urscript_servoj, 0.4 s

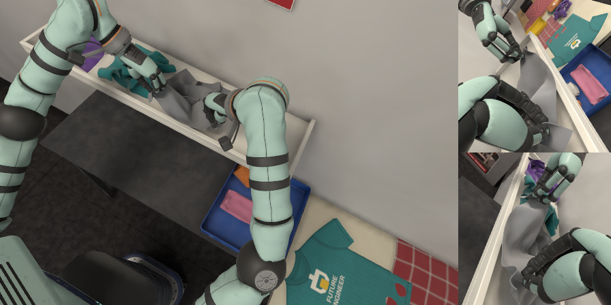R joints 120 48 -59 54 147 -106 8, 573 -89 1289, 8 2 -100, 36 93 5, 0, tips 12 41 101, 17 47 105, 3 44 103. L joints 116 40 -41 44 147 -124 5, 572 89 1289, 8 -4 -100, -16 99 -5, 0, tips 14 -37 102, 18 -48 105, 3 -48 104. Torso joints 215. Base. Camera 268 -220 1776, 45 11 -89, 46 -88 12
servoj([2.0937, 0.8331, -1.0244, 0.9505, 2.5714, -1.8516, 0.1376]) # right
rq_move(255) # right
set_thumb([0.012, 0.041, 0.101]) # right
set_index([0.017, 0.047, 0.105]) # right
set_middle([0.003, 0.044, 0.103]) # right
servoj([2.0231, 0.6924, -0.7078, 0.7741, 2.5639, -2.1612, 0.0828]) # left
rq_move(255) # left
set_thumb([0.014, -0.037, 0.102]) # left
set_index([0.018, -0.048, 0.105]) # left
set_middle([0.003, -0.048, 0.104]) # left
set_torso([0.215])
set_base([0.000, 0.000, 0.0000])

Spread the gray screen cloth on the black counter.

servoj([2.1706, 0.8867, -1.0300, 1.0212, 2.5503, -1.8614, 0.1912]) # right
set_thumb([0.015, 0.050, 0.097]) # right
set_index([0.017, 0.036, 0.100]) # right
set_middle([0.004, 0.042, 0.102]) # right
servoj([2.0622, 0.7792, -0.7069, 0.9168, 2.5210, -2.1229, 0.1747]) # left
set_thumb([0.015, -0.049, 0.097]) # left
set_index([0.017, -0.037, 0.101]) # left
set_middle([0.003, -0.044, 0.102]) # left
set_base([0.000, 0.000, 0.0001])
